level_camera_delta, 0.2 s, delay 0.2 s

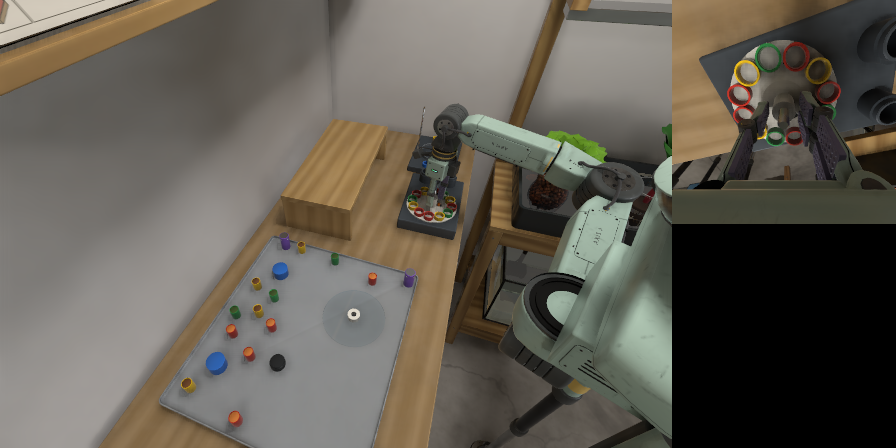R 272 685 787, -1 100 0, 60 0 80, 38. Base. Camera 762, -2 71 70, 100 3 0

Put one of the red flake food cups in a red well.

R490445488500514500497
